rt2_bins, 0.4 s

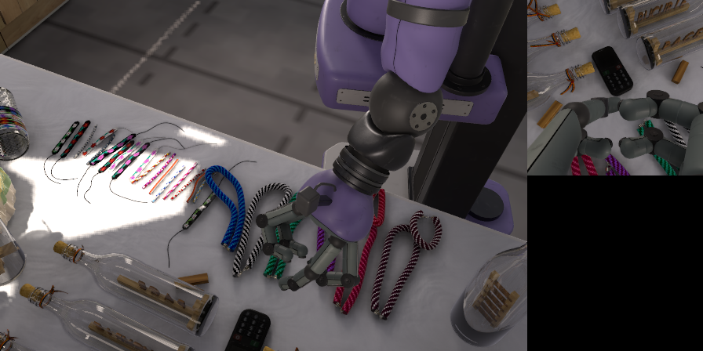R 176 536 75, 42 52 -75, 78 -63 0, 0, tips 0 0 147, 18 11 108, -18 11 108, -18 -11 108. Camera 167 821 647, 8 -61 -79, -99 -14 0

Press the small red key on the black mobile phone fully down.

0 133 133 123 128 128 127 255 128 128 128 128 128 128 128 128 128 128 128 128
